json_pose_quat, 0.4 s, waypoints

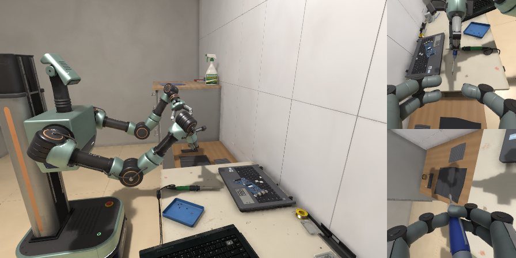R 647 -42 189, 22 70 -68, 25 -71 -65, 1, tips 0 -11 129, 12 3 129, -12 12 132. L 627 92 271, 25 -71 -66, -93 0 -36, 26, tips 0 22 130, 12 -21 131, -12 -21 131. Camera 486 -1007 575, 16 94 -30, 98 -17 -1
{"right": {"position": [0.647, -0.042, 0.189], "rotation": [0.370, -0.913, -0.077, -0.152], "gripper": 0.001, "thumb": [0.000, -0.011, 0.129], "index": [0.012, 0.003, 0.129], "middle": [-0.012, 0.012, 0.132]}, "left": {"position": [0.627, 0.092, 0.271], "rotation": [0.146, 0.592, -0.693, 0.385], "gripper": 0.026, "thumb": [0.000, 0.022, 0.130], "index": [0.012, -0.021, 0.131], "middle": [-0.012, -0.021, 0.131]}}

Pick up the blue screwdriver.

{"right": {"position": [0.675, -0.083, 0.184], "rotation": [0.330, -0.935, 0.028, -0.126], "gripper": 0.000, "thumb": [0.000, 0.004, 0.119], "index": [0.012, -0.001, 0.128], "middle": [-0.012, -0.009, 0.116]}, "left": {"position": [0.626, 0.091, 0.270], "rotation": [0.150, 0.594, -0.692, 0.382], "gripper": 0.027}}
